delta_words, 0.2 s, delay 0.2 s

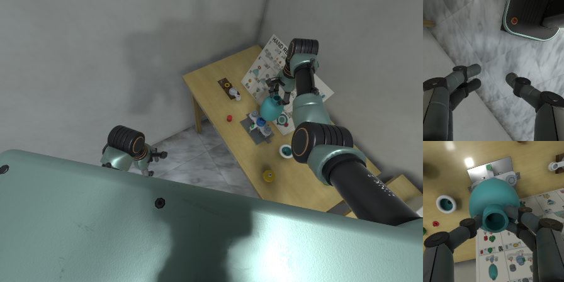R 275 634 484, 0 100 1, -29 -1 96, 25, tips 0 -21 144, 12 22 146, -12 22 146. L -228 687 208, 0 100 0, -3 0 -100, 34, tips 0 26 145, 12 -25 147, -12 -25 146. Base. Camera 1605, 0 91 41, 100 0 0

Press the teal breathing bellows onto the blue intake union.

R left 20 down 11 near 6 tipaway 1 close 15t500526488i500478492m500478492 L right 0 tipaway 0 close 1t500500501i500500500m500500500 B500500500
